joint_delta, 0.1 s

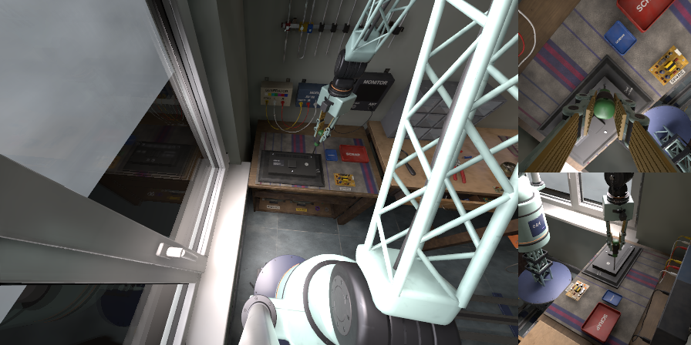R joints 3 38 115 0 27 51, 716 -37 243, 0 0 -100, -81 -58 0, 30. Torso joints 211. Camera 49 217 882, 54 5 -84, 9 -100 0

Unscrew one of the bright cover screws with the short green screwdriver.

R499502500499499295470
